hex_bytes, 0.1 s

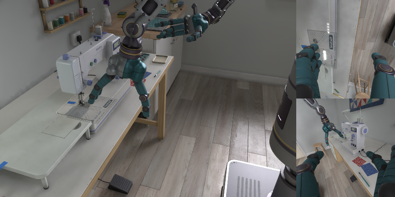R 154 470 1397, -72 16 -67, -67 10 74, 171, tips 0 -103 232, 37 164 207, 0 96 234, -37 164 207. L -120 604 922, -22 97 6, 94 22 -24, 202, tips 0 120 232, 37 -116 235, 0 -116 235, -37 -116 235. Camera 1472, 0 53 85, 100 0 0

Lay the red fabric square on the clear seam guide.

7E68068417B67C389F3638008257FB8008008008008197FA80080080072E842757813824793000800800800800800800800800800800800800
